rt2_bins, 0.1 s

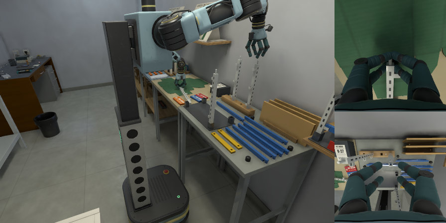R 621 -98 1157, 18 0 -98, 0 -100 0, 32, tips 18 -24 131, 19 24 131, -19 24 131, -19 -24 131. L 434 492 804, 3 14 -99, 98 -20 0, 0, tips 19 7 125, 19 -2 122, -19 -13 130, -19 14 130. Base. Camera -193 -855 1350, 31 83 -47, 93 -36 -3

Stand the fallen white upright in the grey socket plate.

0 128 128 128 128 128 128 182 128 128 128 128 128 128 128 128 128 128 128 128 128 128 134 129 128 128 254 128 132 131 128 123 133 128 123 134 128 133 134 128 128 128
